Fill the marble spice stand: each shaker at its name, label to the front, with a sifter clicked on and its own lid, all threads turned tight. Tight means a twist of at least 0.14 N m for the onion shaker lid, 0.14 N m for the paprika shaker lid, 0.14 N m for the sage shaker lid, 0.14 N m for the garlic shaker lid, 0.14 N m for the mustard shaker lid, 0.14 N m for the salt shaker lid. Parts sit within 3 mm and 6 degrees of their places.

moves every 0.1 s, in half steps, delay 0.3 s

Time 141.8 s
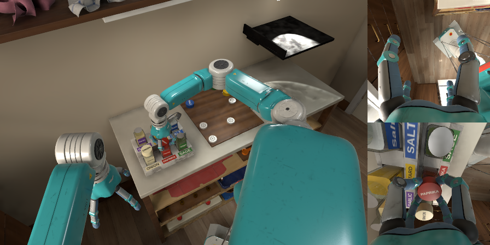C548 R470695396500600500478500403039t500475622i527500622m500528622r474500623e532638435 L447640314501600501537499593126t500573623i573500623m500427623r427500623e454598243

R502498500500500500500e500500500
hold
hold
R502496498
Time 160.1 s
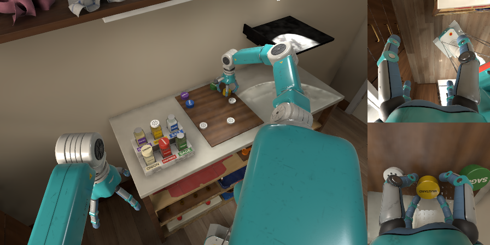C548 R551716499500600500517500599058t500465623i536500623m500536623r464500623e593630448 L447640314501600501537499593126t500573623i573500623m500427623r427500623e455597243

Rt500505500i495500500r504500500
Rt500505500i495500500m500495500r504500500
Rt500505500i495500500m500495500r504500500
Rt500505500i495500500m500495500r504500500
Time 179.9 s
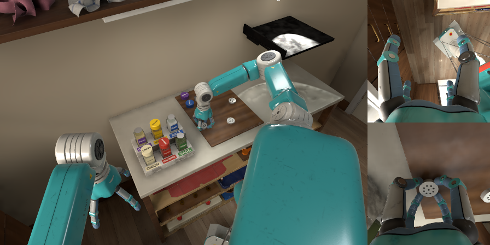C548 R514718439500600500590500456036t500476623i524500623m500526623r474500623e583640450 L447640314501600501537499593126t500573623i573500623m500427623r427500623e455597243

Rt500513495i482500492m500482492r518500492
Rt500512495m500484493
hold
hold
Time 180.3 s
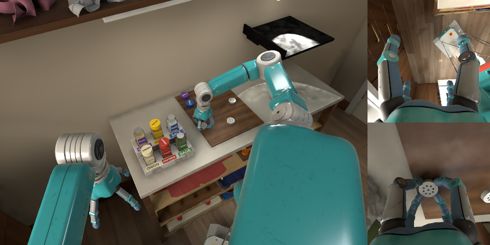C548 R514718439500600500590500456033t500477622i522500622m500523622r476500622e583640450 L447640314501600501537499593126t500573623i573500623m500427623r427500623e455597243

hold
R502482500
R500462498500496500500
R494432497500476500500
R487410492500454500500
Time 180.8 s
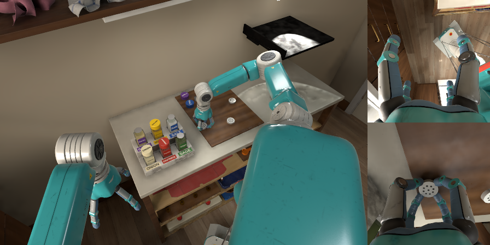C548 R515717439500600500590500456033t500477622i522500622m500523622r476500622e583640450 L447640314501600501537499593126t500573623i573500623m500427623r427500623e455597243

R477402489500440500500
R468404485500432500500
R456412481498430500500
R445420476498432500500
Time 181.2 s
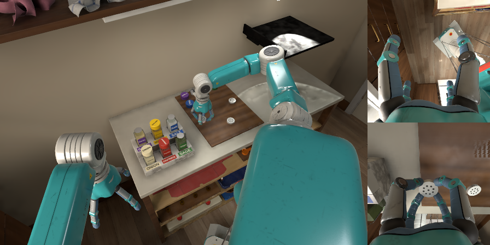C548 R512700438500600500599500484033t500477622i522500622m500523622r476500622e583633450 L447640314500600501537499593126t500573623i573500623m500427623r427500623e455597243

R434428470500430500500
R426434467500426500500e416500494
R418444464500426498500
R416454463500430500500
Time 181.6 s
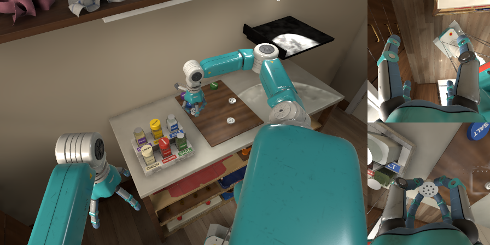C548 R500683433500600500594501535033t500477622i522500622m500523622r476500622e571632450 L447640314500600501537499593126t500573623i573500623m500427623r427500623e455597243

R424476467500442500500
R441500473500460500500
R466512485500478500500
R487514494
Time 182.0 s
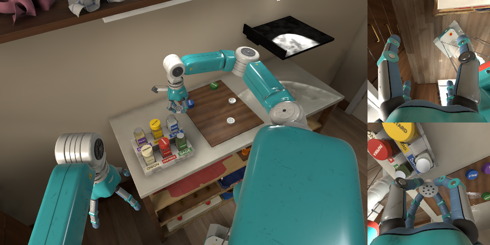C548 R483674425500600500565500576033t500477622i522500622m500523622r476500622e552633446 L447640314500600501537499593126t500573623i573500623m500427623r427500623e455598243

R498510500
R502504500
R502500498500500502500
hold
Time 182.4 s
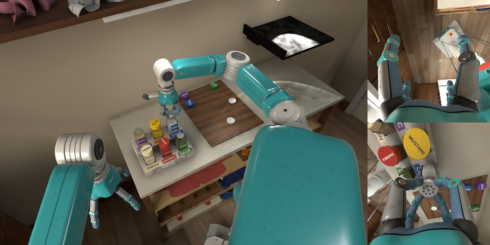C548 R478677423501600500557500582033t500477622i522500622m500523622r476500622e547635444 L447640314501600501537499593126t500573623i573500623m500427623r427500623e455598243

hold
hold
hold
R501506504i484499493m500484494r517499493
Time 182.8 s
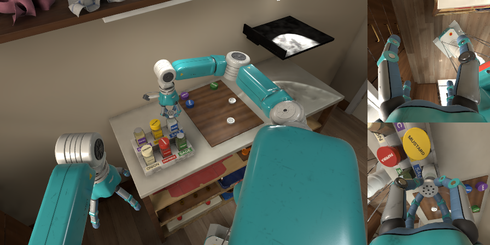C548 R478677423500600500557501582033t500477622i522500622m500523622r476500622e547635444 L447640314501600501537499593126t500573623i573500623m500427623r427500623e455598243

R501516508
R501520506
R500520500502500500500
R500518498
R502516498i484499493r517499493
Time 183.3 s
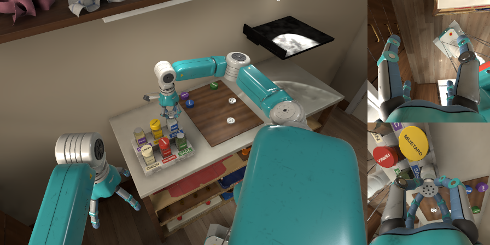C548 R478680424500600499557501582033t500477622i522500622m500523623r476500622e547637444 L447640314501600501537499593126t500573623i573500623m500427623r427500623e455598243

R502508500i484499493r517499493
Ri484499493r517499493
Ri484499493r517499493
Ri484499493r517499493
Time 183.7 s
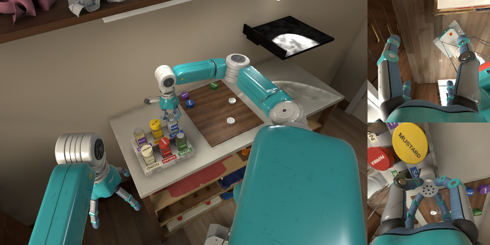C548 R478684424500600500557500582033t500477622i522500622m500523623r476500622e547638444 L447640314501600501537499593126t500573623i573500623m500427623r427500623e455598243

R502500500t500515493i479499490m499479490r522499490
R502504500t500525485i465499477m500465477r535499477
R502510500t500533476i457499463m500457463r543499463
R502512500i457499463m500457463r543499463
R502516500i457499463m500457464r543499464
R502520500i457499464r543499465
R502524500i457499464r543499465
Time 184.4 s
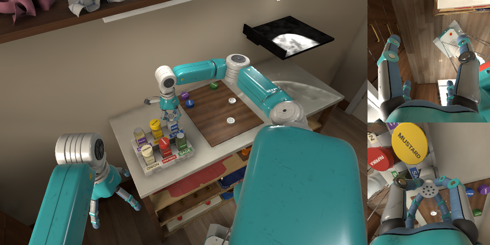C548 R477684424499600500557500582031t500478621i521500622m500523622r477500621e548638444 L447640313500600501537499593126t500573623i573500623m500427623r427500623e455598243

R502528500t500531478i457500463m500457463
R504532501
R504538501
R504540503
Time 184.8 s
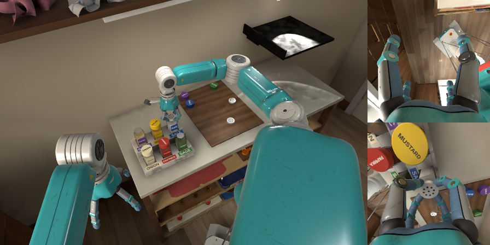C548 R477685424498600501557500582031t500479621i521500621m500523622r477500621e548639444 L448640313500600501537499593126t500573623i573500623m500427623r427500623e455598243

R500500502500500500500
R500500502498500498500
R500504502
hold
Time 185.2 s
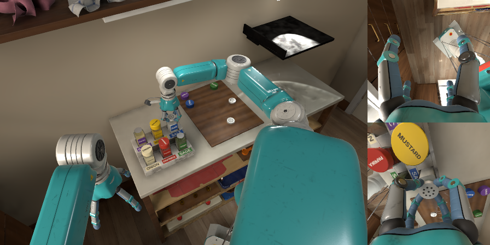C548 R477685424498600501557501582031t500478621i521500621m500523621r477500621e548639444 L448640313500600501537499593126t500573623i573500623m500427623r427500623e455598243

hold
hold
R500498500
hold
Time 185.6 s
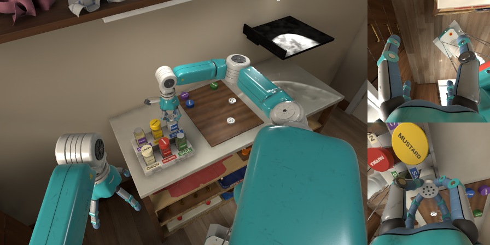C548 R477685424499600500557501582031t500478621i521500621m500522621r477500621e548639444 L447640313500600501537499593126t500573623i573500623m500427623r427500623e455598243

hold
hold
R502498500
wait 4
Rt500518491i474500485m500474486r526500486
Rt500501500i499500500m500499500r501500500
Rt500499500i501500500m500501500r499500500
Rt500498500i502500500m500502500r498500500
Rt500498500i502500500m500501500r499500500
hold
Rm500501500
hold
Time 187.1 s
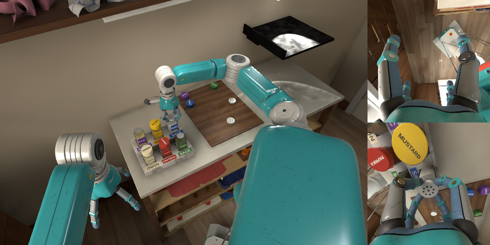C548 R477684424499600500557501582036t500475622i524500622m500525622r474500622e548638444 L447640314501600501537499593126t500573623i573500623m500427623r427500623e455598243

R500490498500500498500t500498500i502500500m500502500r498500500
R502480500
R510466501500498498500t500497500i505500500m500503500r496500500
R521450505500494500500t500497501i505500501m500504501r497500501
R539452510500490500500t500496501i505500501m500504501r497500501
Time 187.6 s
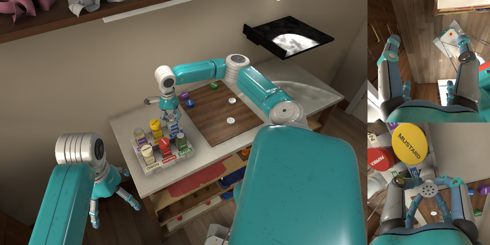C548 R477683424500600500557500582040t500473622i526500622m500527622r472500622e547638444 L447640314501600501537499593126t500573623i573500623m500427623r427500623e455598243

R562472517500484500500r498500501
R584500522500476500500m500502500
R597520526498472500500r499500500
R605534530498470500500t500499500i501500500m500501500r499500500
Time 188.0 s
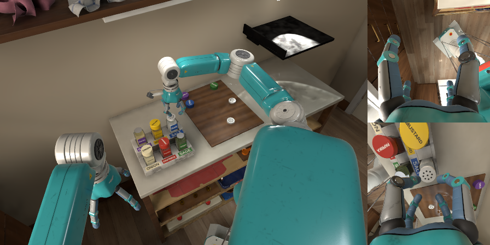C548 R483675426500600500553500585047t500470623i530500623m500530623r469500623e551634445 L447640314501600501537499593126t500573623i573500623m500427623r427500623e455598243

R608540532500468500500
R610544532500468500500
R611546530498468498500
R609548530498468498500
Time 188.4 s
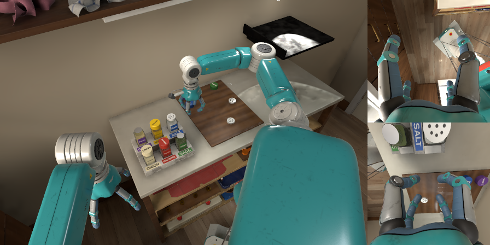C548 R507682433499600500531500595050t500468623i532500623m500532623r468500623e578629450 L447640314501600501537499593126t500573623i573500623m500427623r427500623e455598243

R605550532500466500500
R601552531500468500500
R591552528500470500500
R576552521500476500500
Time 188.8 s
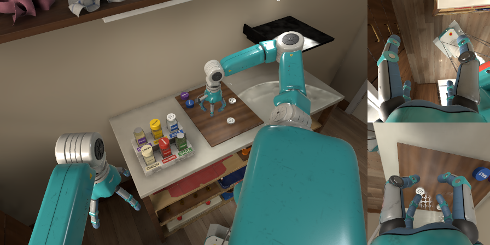C548 R527691439500600500510500599050t500468623i532500623m500532623r468500623e595619446 L447640314501600501537499593126t500573623i573500623m500427623r427500623e455598243

R556548516500484500500
R535538511500492500500
R518524505
R508514501
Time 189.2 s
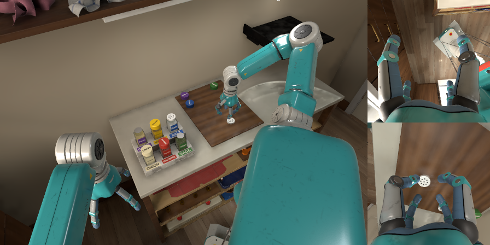C548 R545703445500600500490500600050t500468623i532500623m500532623r468500623e604607439 L447640314501600501537499593126t500573623i573500623m500427623r427500623e455598243

R502506500
hold
hold
R502498500
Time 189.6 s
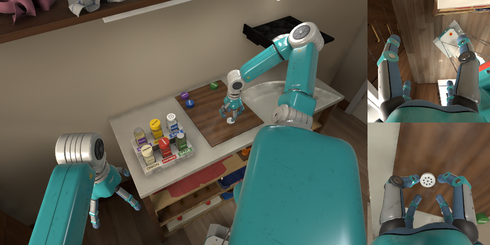C548 R549709446500600500488500599050t500468623i532500623m500532623r468500623e604608439 L447640314501600501537499593126t500573623i573500623m500427623r427500623e455598243

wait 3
R502512498
R504526499
R506534501
R504534501
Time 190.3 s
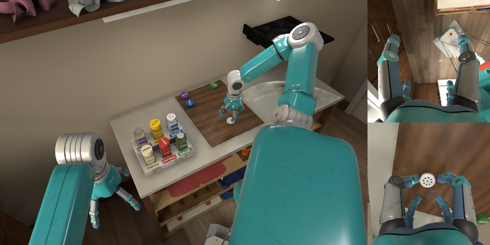C548 R549710446500600500488500599050t500468623i532500623m500532623r468500623e604609440 L447640314501600501537499593126t500573623i573500623m500427623r427500623e455598243

R502524498
R500514498
R500506500
hold
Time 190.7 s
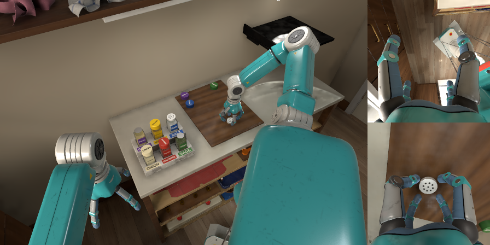C548 R549717446500600500488500599050t500468623i532500623m500532623r468500623e603613442 L447640314501600501537499593126t500573623i573500623m500427623r427500623e455598243

Rt500503500i497500500m500496500r504500500
Rt500504500i496500500
Rm500495500r505500500
Rt500504500i496500500m500495500r505500500
Rt500504500i496500500m500495500
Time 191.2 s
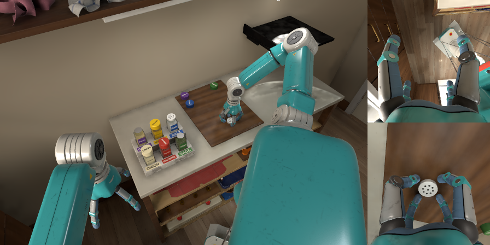C548 R549718446499600500488500599049t500468623i531500623m500531623r468500623e603614442 L447640314500600501537499593126t500573623i573500623m500427623r427500623e455598243

Rt500504500i496500500m500495500r504500500
Rt500504500i496500500m500495500r505500500
Rt500504500i496500500m500495500
R502500498t500499500i496500500m500501500r502500500
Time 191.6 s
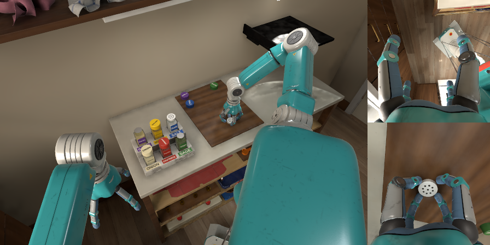C548 R549718446499600500488500599039t500474623i528500623m500526623r473500623e603614442 L447640314501600501537499593126t500573623i573500623m500427623r427500623e455598243

Rt500501500i499500500m500498499
Rt500506498i493500498m500491497r509500497
Rt500511495i486500494m500484493r515500493
Rt500513494i482500492m500481491r519500491
Rm500482492r518500492
Rt500512495
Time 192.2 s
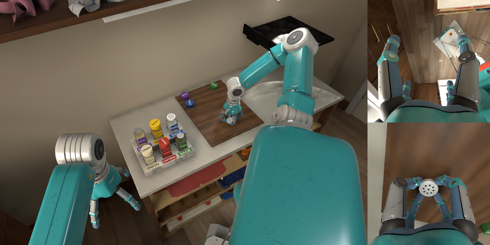C548 R549718446500600500488500599035t500475623i524500623m500524623r475500623e603614442 L447640314501600501537499593126t500573623i573500623m500427623r427500623e455598243

Rr517500493
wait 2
R500484498500498498500
R495464495
R472444482500492500500
R450432468500484500500
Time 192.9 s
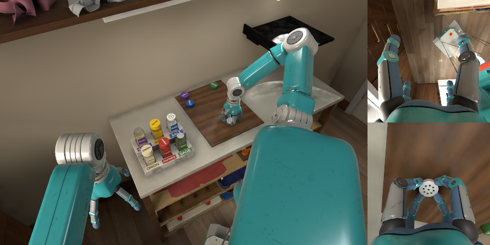C548 R549718446500600500488500599033t500477622i523500622m500523623r477500622e603614442 L447640314501600501537499593126t500573623i573500623m500427623r427500623e455598243

R428432453500476500500
R413436443500470500500
R406440438500468500500
R404442435500468500500e427564532
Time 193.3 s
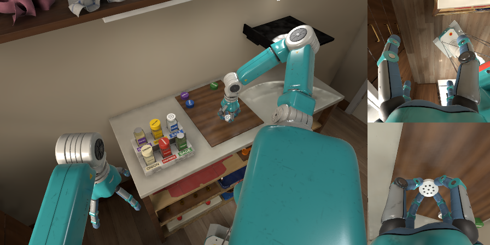C548 R544708442500600500482500598033t500477622i523500622m500523623r477500622e603611441 L447640314500600501537499593126t500573623i573500623m500427623r427500623e455598243

R402444435500468500500e409566529
R400446435500466500500e388566520
R402452437500468500500e379556509
R404458437500470500500e377542496
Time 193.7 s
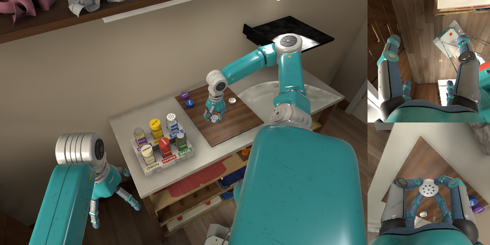C548 R524695429500600500460500592033t500477622i523500622m500523623r477500622e592623447 L447640314500600501537499593126t500573623i573500623m500427623r427500623e455598243

R412466441500472500500e383532485
R421478446500474500500e398522479
R438498456500482500500
R452512467500488502500
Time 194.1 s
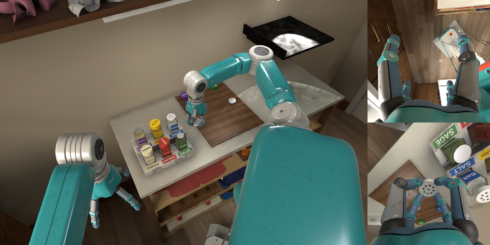C548 R503685415500600500439500580033t500477622i523500622m500523623r477500622e567635449 L447640314500600501537499593126t500573623i573500623m500427623r427500623e455598243

R474518482
R491516493
R498510498
R500504498500500500500
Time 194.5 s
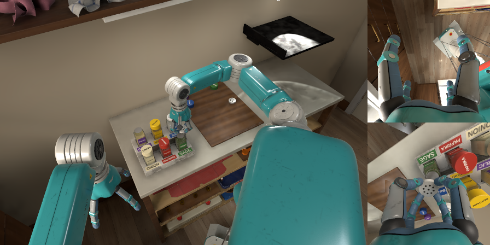C548 R488684405500600500428500569033t500477622i523500622m500523623r477500622e548640444 L447640314501600501537499593126t500573623i573500623m500427623r427500623e455598243

hold
hold
R502498500
hold
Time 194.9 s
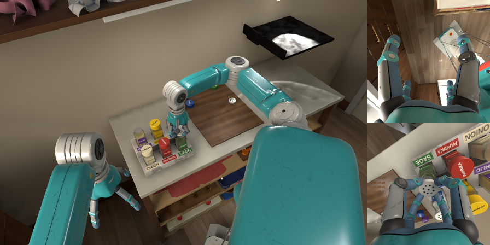C548 R487686405500600500428500569033t500477622i523500622m500523623r477500622e548641444 L447640314501600501537499593126t500573623i573500623m500427623r427500623e455598243

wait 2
R504506501
R506514501
R504520501
R502522498
R502520498
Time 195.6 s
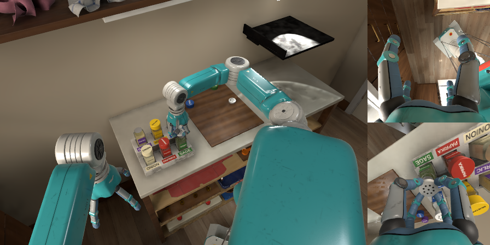C548 R487688405500600500428500569033t500477622i523500622m500523623r477500622e548642444 L447640314501600501537499593126t500573623i573500623m500427623r427500623e455598243

R502514498
R502506500
hold
hold
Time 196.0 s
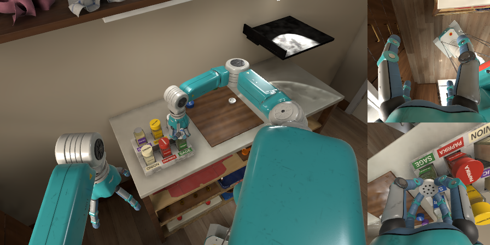C548 R488692405500600500428500569033t500477622i523500622m500523623r477500622e548644444 L447640314501600501537499593126t500573623i573500623m500427623r427500623e455598243

hold
R502502500t500521489i471499483m500471483r529499483
R502508500t500531479i459500467m500458467r541500467
R502512500t500534476i457500462m500456462r544500462
R502514500
R502518500i458500464
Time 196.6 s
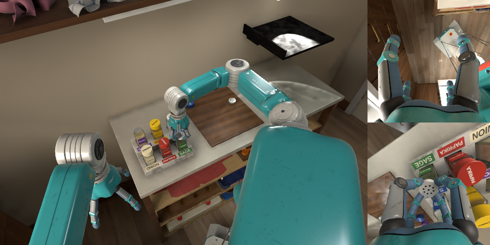C548 R488693405500600500428500569032t500477622i523500622m500523622r477500622e549644444 L447640314501600501537499593126t500573623i573500623m500427623r427500623e455598243

R502522500
R502526500i458500465m500456462
R502530500
R504534501
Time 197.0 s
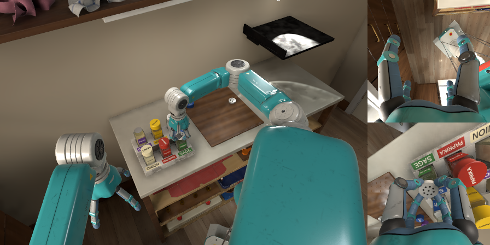C548 R487694405499600501428499569031t500478621i522500621m500522622r478500622e549644444 L447640313500600501537499593126t500573623i573500623m500427623r427500623e455598243

R504538501
R500500502500500500500
R502498502498500498500
hold
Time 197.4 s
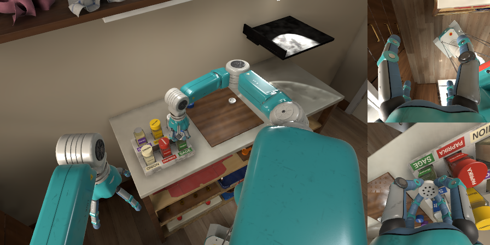C548 R487694405499600501428499569030t500478621i522500621m500522621r478500621e549645444 L448640313500600501537499593126t500573623i573500623m500427623r427500623e455598243

hold
hold
hold
R500498500
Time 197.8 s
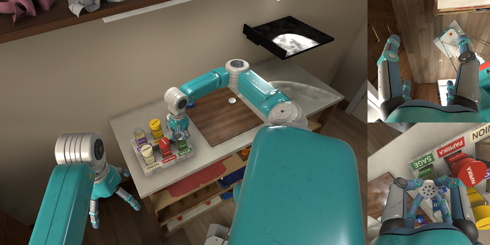C548 R487694405499600500428500569031t500478621i522500621m500522622r478500621e549644444 L447640314501600501537499593126t500573623i573500623m500427623r427500623e455599243

hold
hold
hold
R502498500
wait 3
Rt500531479i459500467m500457465r542500466
Rt500517492i476500488m500475487r524500488
Rt500499500i499500500m500499500r501500500
Rt500498500i501500500m500501500r499500500
Rt500498500i502500500m500502500r498500500
Rt500499500m500502500
Ri501500500r499500500
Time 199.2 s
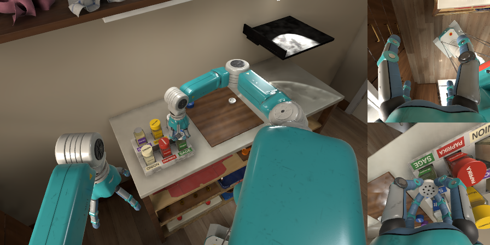C548 R487694405499600500428500569032t500477622i523500622m500523622r477500622e549644444 L447640314501600501537499593126t500573623i573500623m500427623r427500623e455598243

hold
Rt500500499i499500499m500499499r501500499
R502490498t500495500i504500500m500504500r496500500
R502478498t500497501i502500501m500503501r498500501
R506456503500502500500t500495501i506500501m500506501r494500501
R511434510500506498500t500497501
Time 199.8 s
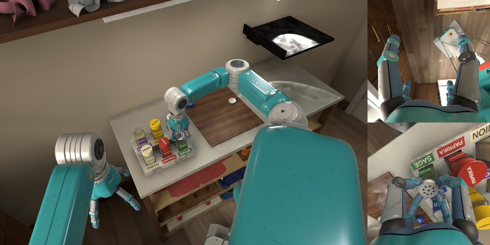C548 R487694405500600500428500569037t500474622i526500622m500525622r475500622e549644444 L447640314501600501537499593126t500573623i573500623m500427623r427500623e455598243

R521432519500510500500
R533446535500514500500m500502500r498500500
R547474549500516500500t500499500
R558498561500520500500r499500500
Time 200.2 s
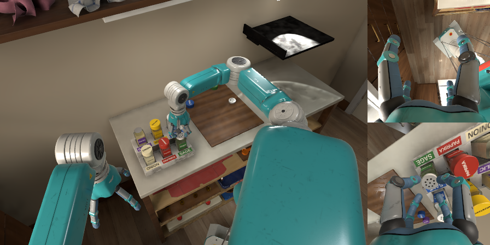C548 R488686406500600500429500571047t500470623i530500623m500530623r470500623e549640445 L447640314501600501537499593126t500573623i573500623m500427623r427500623e455598243

R566516570500524500500
R575528580500526500500
R580536587500528500500
R580538589500530500500
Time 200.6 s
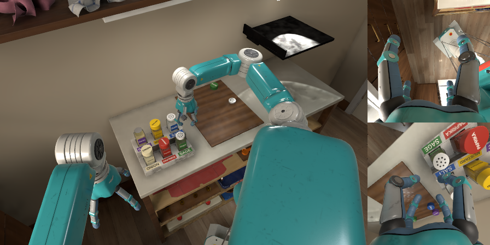C548 R497680416500600500438500579050t500468623i532500623m500532623r468500623e562634448 L447640314501600501537499593126t500573623i573500623m500427623r427500623e455598243

R580538589500530500500
R580536589500528500500
R580536591500528500500
R580538589500530500500
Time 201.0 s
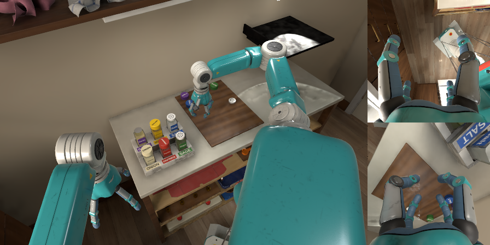C548 R516688437500600500459500591050t500468623i532500623m500532623r468500623e589625448 L447640314501600501537499593126t500573623i573500623m500427623r427500623e455598243

R582538589502530500500
R582536589502528500500
R578534586500528500500
R573534581500526500500
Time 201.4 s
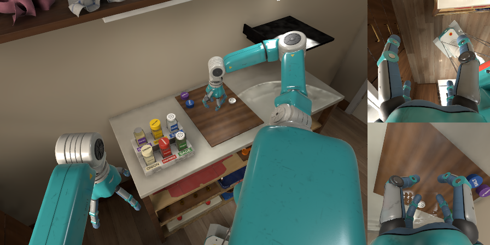C548 R532697456500600500480500598050t500468623i532500623m500532623r468500623e600615443 L447640314501600501537499593126t500573623i573500623m500427623r427500623e455598243

R563530570500520500500
R550522556500512500500
R535514537502506500500
R521508521
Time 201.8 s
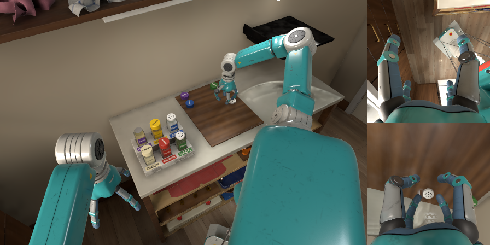C548 R549705474500600500499500600050t500468623i532500623m500532623r468500623e602614442 L447640314501600501537499593126t500573623i573500623m500427623r427500623e455598243

R510504512500500498500
R505500505
R502498502
hold
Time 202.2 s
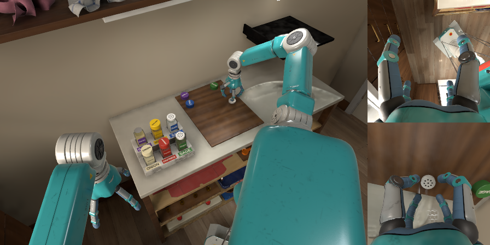C548 R555709482500600500503500600050t500468623i532500623m500532623r468500623e602615443 L447640314501600501537499593126t500573623i573500623m500427623r427500623e455598243

hold
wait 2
R504512499
R506526501
R506536501
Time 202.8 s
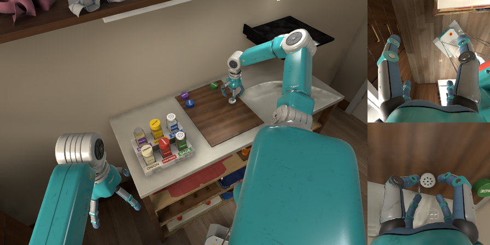C548 R555709482501600500503500600050t500468623i532500623m500532623r468500623e602616443 L447640314501600501537499593126t500573623i573500623m500427623r427500623e455598243

R504536501
R504526499
R502514498
R500504500
